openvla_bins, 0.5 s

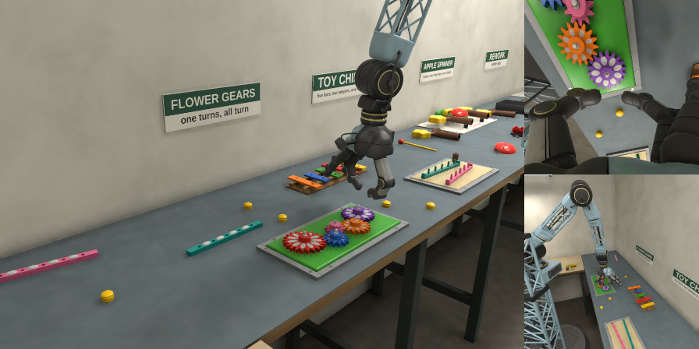R 254 43 1090, -2 93 37, -44 -35 83, 31, tips 0 -29 158, 30 122 159, 0 26 160, -30 123 158. Base. Camera 478, 0 -94 -33

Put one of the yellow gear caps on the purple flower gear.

145 123 142 130 196 156 52 128 129 128 128 128 128 128 128 128 128 129 127 128 128 128
